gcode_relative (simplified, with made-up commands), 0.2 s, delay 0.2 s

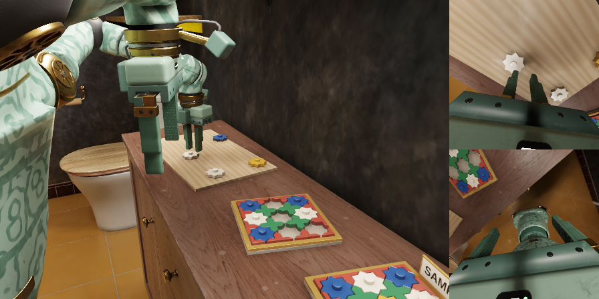R 412 3 1000, 0 0 -100, 0 -100 0, 110. L 382 511 811, 0 0 -100, 83 -55 0, 25. Base. Camera 515 -450 1169, -5 93 -36, 100 4 -3

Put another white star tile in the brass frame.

T2 G91 G1 X-2.0 Y3.9 Z-2.6
